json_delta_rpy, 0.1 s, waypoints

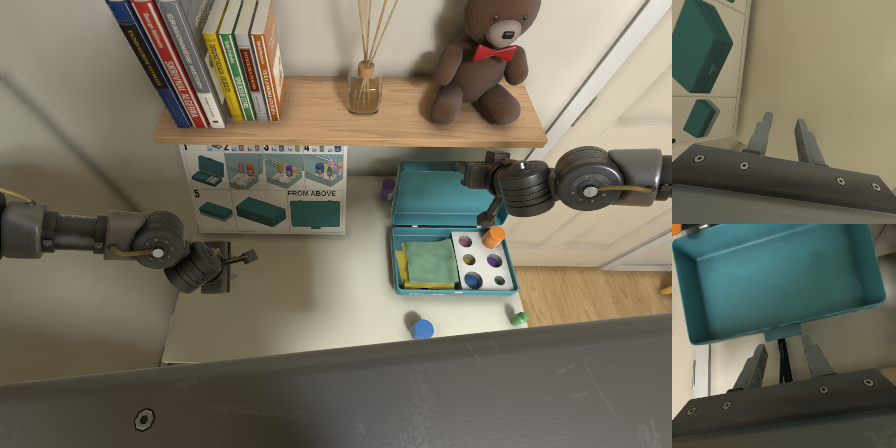R 547 -363 1064, 76 -9 -64, 11 99 0, 49. L 435 221 886, 37 -4 -93, -93 7 -37, 32. Base. Head -6 60. Camera 115 -7 1618, 49 -5 -87, -10 -99 0

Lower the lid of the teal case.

{"right": {"position": {"x": 8.8, "y": -4.0, "z": -10.2}, "rotation": {"roll": -0.2, "pitch": 0.2, "yaw": 0.3}, "grip": 0.74}, "left": {"position": {"x": 0.3, "y": -0.1, "z": -0.4}}, "base": {"forward": 0.7, "left": 0.0, "turn_left": -0.1}, "head": {"pan": 0.5, "tilt": -0.6}}
